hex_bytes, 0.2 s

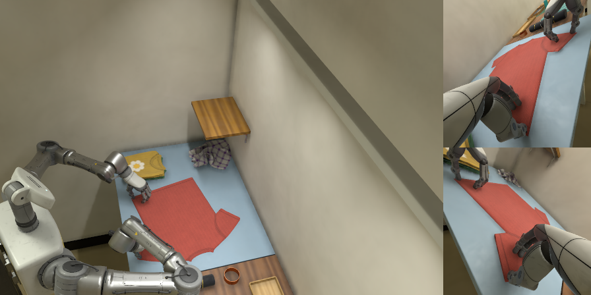R -214 1618 1040, 0 100 0, 75 0 67, 37, tips 14 24 134, 25 77 135, 7 77 135, -11 77 131. L -286 1618 1342, 0 100 0, -96 0 29, 37, tips 14 -24 134, 25 -77 135, 6 -77 135, -11 -78 131. Base. Camera 2435, 5 68 73, 100 -7 0

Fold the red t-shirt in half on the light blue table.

7FE8207F9800800800D6F8108E77CF7F377B7E07F17BF7F08007D78008027E3804800800800D8181A7157C07F88807EC8008457F080081A800800800800
